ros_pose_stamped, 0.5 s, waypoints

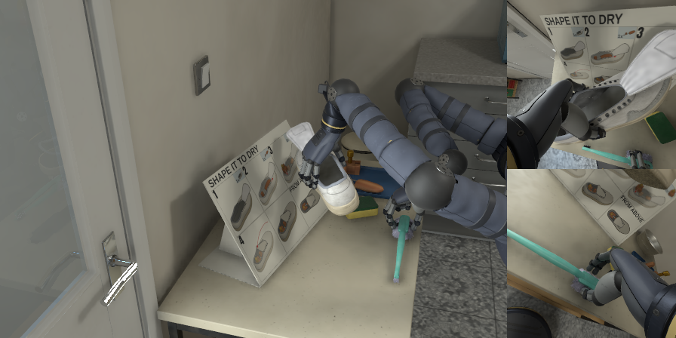R 367 -55 37, 0 0 -100, 99 -11 0, 38, tips 15 20 124, 23 73 126, 6 73 125, -10 40 58, -21 40 53. L 576 32 237, -29 -28 -91, -84 -38 39, 79, tips 15 -1 124, 21 -98 127, 4 -93 125, -12 -93 121, -28 -95 107. Camera 485 1271 905, 19 -86 -47, -98 -20 -4
right_pose: {position: {x: 0.3671, y: -0.0552, z: 0.0372}, orientation: {x: -0.744, y: -0.668, z: 0.001, w: 0.001}}
right_gripper: {position: 0.0379}
right_thumb: {thumb_x: 0.0151, thumb_y: 0.0199, thumb_z: 0.1243}
right_index: {index_x: 0.0234, index_y: 0.0726, index_z: 0.1256}
right_middle: {middle_x: 0.0056, middle_y: 0.0728, middle_z: 0.1251}
right_ring: {ring_x: -0.0097, ring_y: 0.0403, ring_z: 0.0582}
right_little: {little_x: -0.0213, little_y: 0.0400, little_z: 0.0525}
left_pose: {position: {x: 0.5760, y: 0.0316, z: 0.2369}, orientation: {x: 0.830, y: -0.518, z: -0.052, w: 0.201}}
left_gripper: {position: 0.0787}
left_thumb: {thumb_x: 0.0147, thumb_y: -0.0015, thumb_z: 0.1244}
left_index: {index_x: 0.0211, index_y: -0.0975, index_z: 0.1266}
left_middle: {middle_x: 0.0039, middle_y: -0.0928, middle_z: 0.1251}
left_ring: {ring_x: -0.0125, ring_y: -0.0933, ring_z: 0.1214}
left_little: {little_x: -0.0277, little_y: -0.0946, little_z: 0.1072}

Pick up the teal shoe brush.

right_pose: {position: {x: 0.3762, y: -0.0708, z: 0.0785}, orientation: {x: -0.744, y: -0.668, z: 0.001, w: 0.005}}
right_gripper: {position: 0.0231}
right_thumb: {thumb_x: 0.0182, thumb_y: 0.0530, thumb_z: 0.1135}
right_index: {index_x: 0.0216, index_y: 0.0538, index_z: 0.1206}
right_middle: {middle_x: 0.0052, middle_y: 0.0560, middle_z: 0.1191}
right_ring: {ring_x: -0.0098, ring_y: 0.0408, ring_z: 0.0569}
right_little: {little_x: -0.0213, little_y: 0.0409, little_z: 0.0515}
left_pose: {position: {x: 0.5755, y: 0.0317, z: 0.2385}, orientation: {x: 0.829, y: -0.518, z: -0.051, w: 0.202}}
left_gripper: {position: 0.0637}
left_thumb: {thumb_x: 0.0136, thumb_y: -0.0435, thumb_z: 0.1183}
left_index: {index_x: 0.0201, index_y: -0.0870, index_z: 0.1286}
left_middle: {middle_x: 0.0052, middle_y: -0.0797, middle_z: 0.1242}
left_ring: {ring_x: -0.0125, ring_y: -0.0896, ring_z: 0.1224}
left_little: {little_x: -0.0278, little_y: -0.0907, little_z: 0.1092}
